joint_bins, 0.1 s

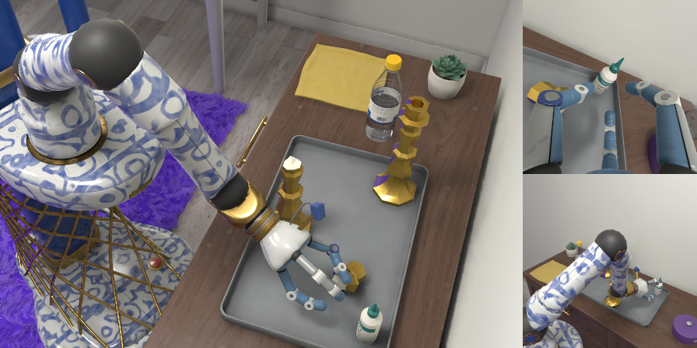R joints 9 45 23 120 10 -52 66, 686 91 895, 91 8 -41, 12 -99 6, 52, tips 0 -34 147, 30 17 147, -30 17 146. Torso joints 520. Base. Camera 939 -371 1835, -42 47 -77, 74 67 0

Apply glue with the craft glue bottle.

128 132 128 124 128 126 130 94 128 128 128 128 128 128 128 128 128 128 128 128 128
